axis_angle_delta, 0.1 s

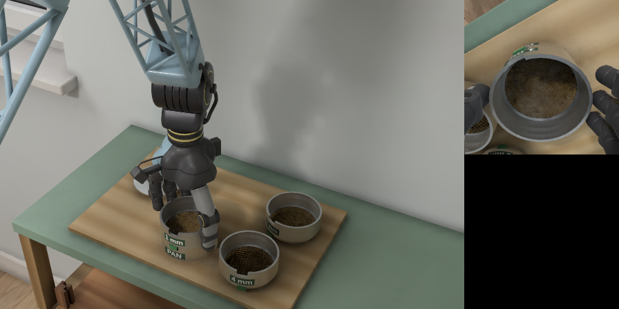R 663 142 74, 1 0 -100, 31 95 0, 114, tips 0 -69 176, 30 67 178, 0 68 178, -30 67 178. Camera 69 -453 826, 62 52 -59, 65 -76 2

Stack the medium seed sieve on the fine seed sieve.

position: 0.0 0.0 0.2; rotation: 0.33 -0.92 -0.21 0.1; gripper: 11.8; thumb: 0.0 -0.4 0.0; index: 0.0 0.2 0.0; middle: 0.0 0.2 0.0; ring: 0.0 0.3 0.0
